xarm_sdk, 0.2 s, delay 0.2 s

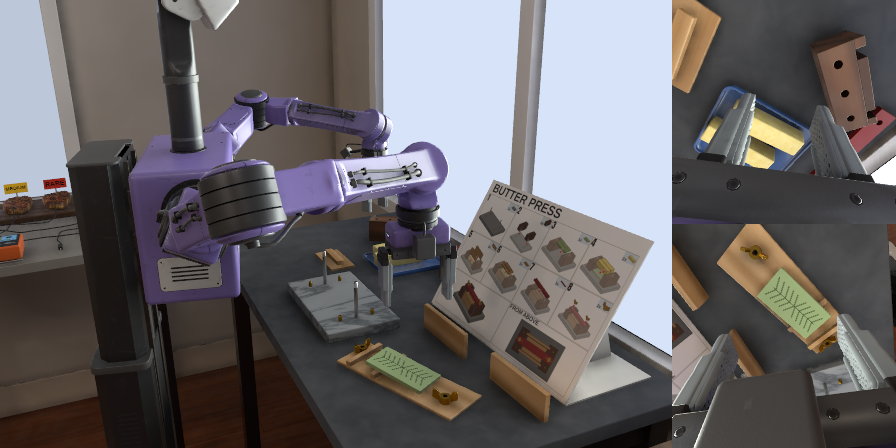R 420 -301 182, 0 0 -100, -100 -4 0, 94. L 485 367 123, 0 0 -100, 81 59 0, 52. Base. Camera 163 -1246 651, 13 93 -33, 99 -14 -3
right.set_servo_cartesian([420.4, -301.3, 182.4, -180.0, -0.1, -87.6])
right.set_gripper_position(850)
left.set_servo_cartesian([484.9, 366.6, 123.1, -179.9, 0.0, 126.2])
left.set_gripper_position(468)
base.move(0.0, 0.0, 0.0)

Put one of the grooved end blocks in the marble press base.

right.set_servo_cartesian([420.7, -301.0, 182.4, -180.0, -0.1, -87.6])
left.set_servo_cartesian([517.6, 413.9, 118.8, -179.8, 0.0, 151.6])
left.set_gripper_position(669)
